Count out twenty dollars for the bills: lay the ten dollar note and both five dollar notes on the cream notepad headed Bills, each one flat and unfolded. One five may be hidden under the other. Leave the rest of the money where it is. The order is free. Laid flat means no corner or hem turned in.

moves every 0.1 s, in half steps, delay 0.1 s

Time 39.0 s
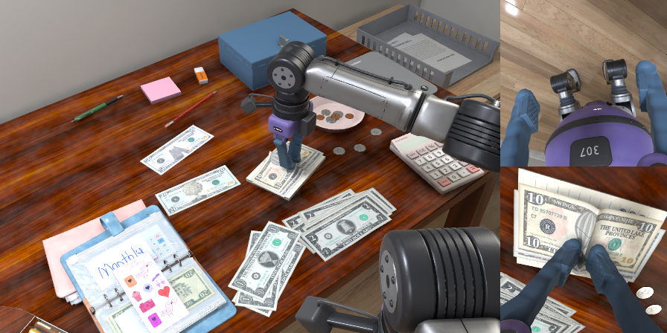C543 R514674440500600500558500582018e583627401 L529628301500600500514500599100e535591223

R500500500500500500525
hold
hold
hold
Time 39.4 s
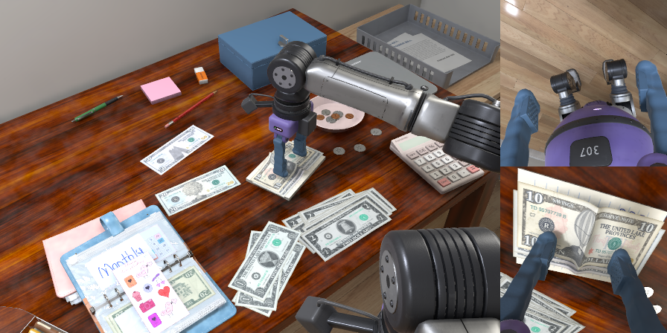C543 R514674440500600500558500582056e583627401 L529628301500600500514500599100e535591223

R497500501
R488500507503500502500
R480502513506500506500
R485518512
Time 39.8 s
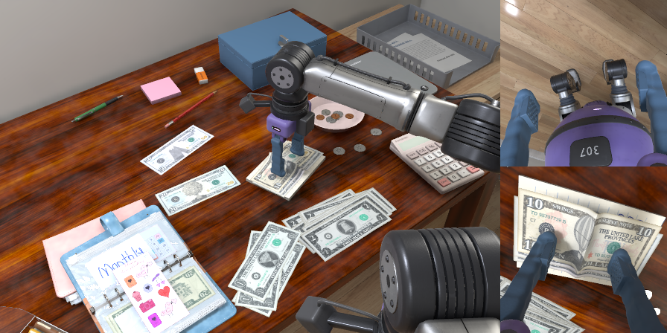C543 R512674441498600501558500582056e582626400 L529628301500600500514500599100e535591223

R494534506500500500500
R499530502
R500526500500500500524
hold
